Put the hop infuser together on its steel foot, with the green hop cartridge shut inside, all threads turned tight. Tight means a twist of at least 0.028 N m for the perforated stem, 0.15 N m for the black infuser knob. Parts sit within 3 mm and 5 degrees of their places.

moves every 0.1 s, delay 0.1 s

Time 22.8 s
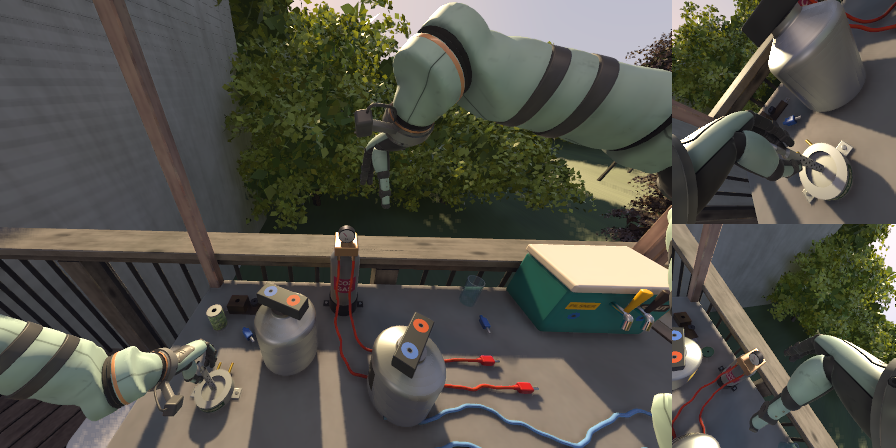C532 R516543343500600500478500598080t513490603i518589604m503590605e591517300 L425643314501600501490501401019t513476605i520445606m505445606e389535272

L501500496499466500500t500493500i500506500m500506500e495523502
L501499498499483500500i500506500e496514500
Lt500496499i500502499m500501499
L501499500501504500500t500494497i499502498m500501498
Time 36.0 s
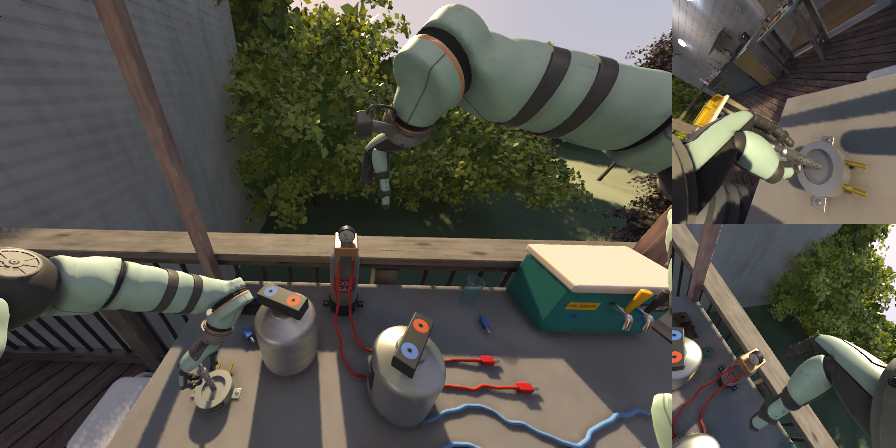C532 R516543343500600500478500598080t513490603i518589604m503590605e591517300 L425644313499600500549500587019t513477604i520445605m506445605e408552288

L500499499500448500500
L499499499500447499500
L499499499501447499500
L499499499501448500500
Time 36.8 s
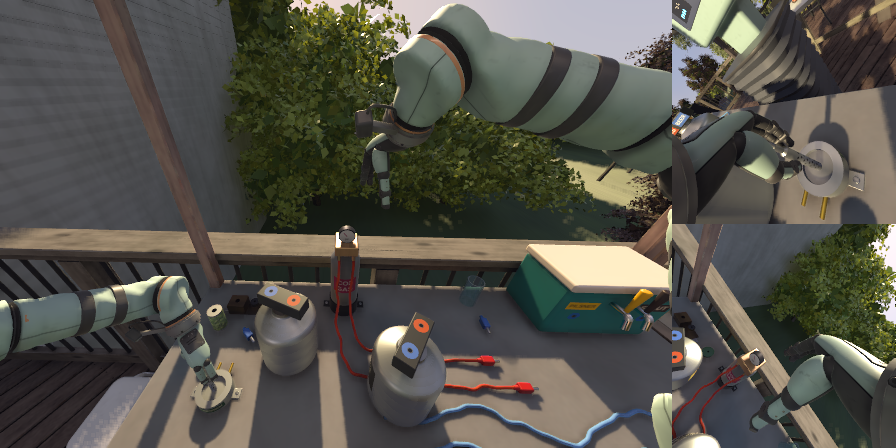C532 R516543343500600500478500598080t513490603i518589604m503590605e592517300 L425644313499600499410500545019t513477604i520445605m506445605e383563269

L500499498501448500500
L500499498501447500500
L501499499502450500500
L502499499502453500500e495473491
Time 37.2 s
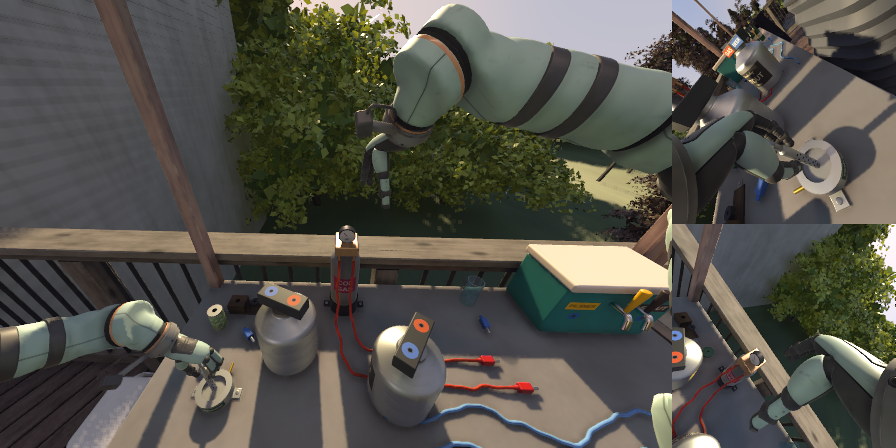C532 R516543343500600500478500598080t513490603i518589604m503590605e592517300 L425644313499600499405499468019t513477604i520445605m506445605e374560256

L503498499502461500500
L505498499501472499500
L505497498500478498500e538450540
L501496499500479499500e536461533
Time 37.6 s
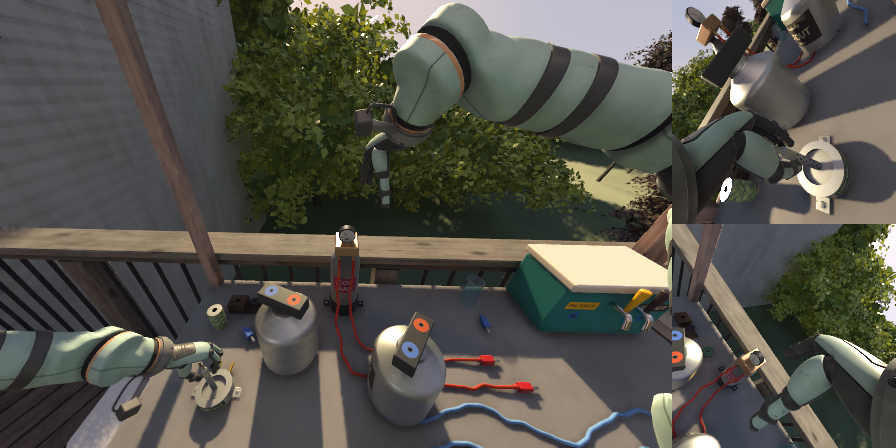C532 R516543343500600500478500598080t513490603i518589604m503590605e591517300 L427644313502600500430501428019t513477604i520445605m506445605e383540266

L496498500500478501500e522482518
L498499499500473501500e510495509
L499499498500465500500e508499508
L499499498500458500500e506505508
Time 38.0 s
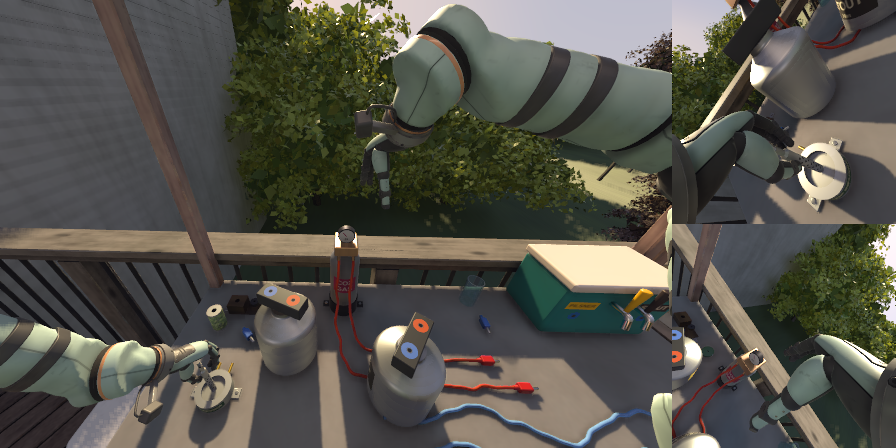C532 R516544343500600500478500598080t513490603i518589604m503590605e591517300 L426644314501600501466501406019t513477604i520445605m506445605e389535271

L499501498500452500500e497517504
L500499498499453501500t500498500i500502500m500502500e493525503
L500499497499468501500t500496500i500504500m500504500e496521502
L500499497500484500500
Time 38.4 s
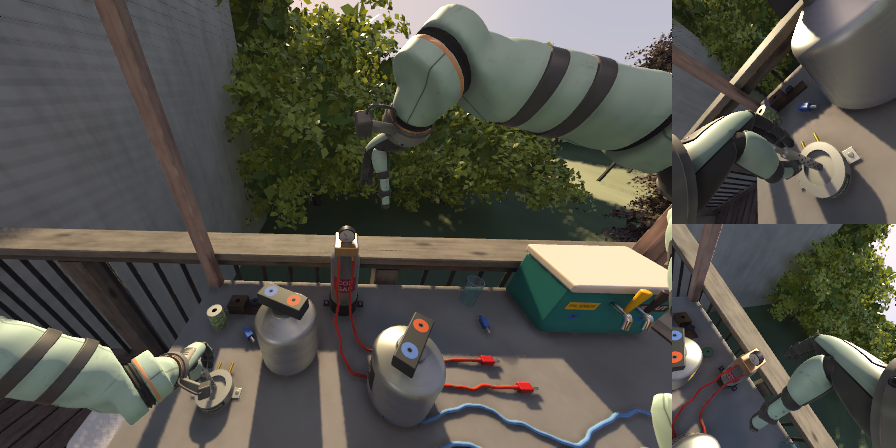C532 R516544343500600500478500598080t513490603i518589604m503590605e591517300 L425644313500600500527500404016t513475604i520447605m506447605e387543273

Lt500497500i500504500m500504500e499507500
L500499499500505500500t500497500i500504500m500504500
L500499500500526500500t500497500
L500498500500545499500t500499500i500499500e487492482
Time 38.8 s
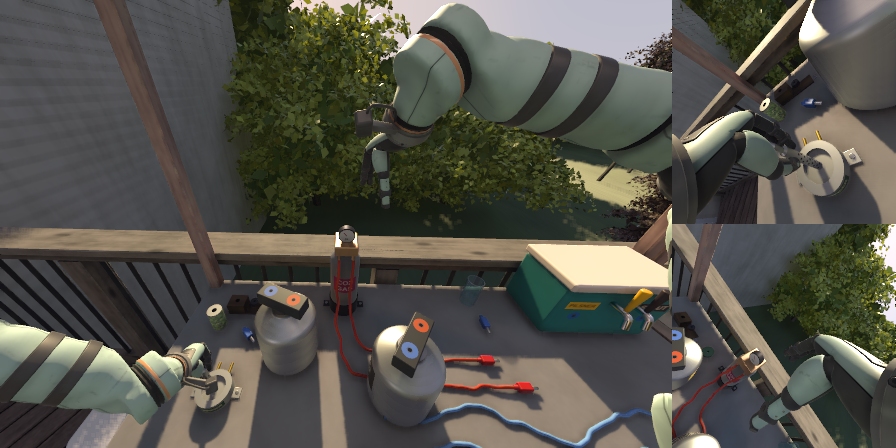C532 R516543343500600500478500598080t513490603i518589604m503590605e591517300 L425644313500600500515500401009t513473604i520451605m506451605e385543270

L500498500500553499500t500496499i499501500
L500499500501555500500t501490496i499504498m499503498
L501499500501555500500t501485494i499508497m499506497
L500498500500555500500
